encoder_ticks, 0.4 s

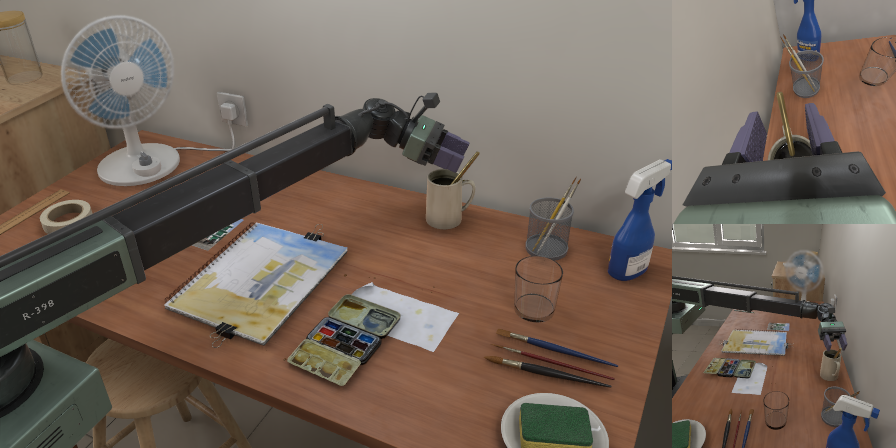R joints 17 222 222 -67 -65 -100, 889 -408 162, 16 -92 -36, -99 -17 0, 50. Torso joints 507. Camera -287 -833 839, 71 44 -56, 49 -87 -6
2236,222,222,1289,1304,911,50,507

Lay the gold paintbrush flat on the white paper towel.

2217,217,217,1287,1286,919,50,507
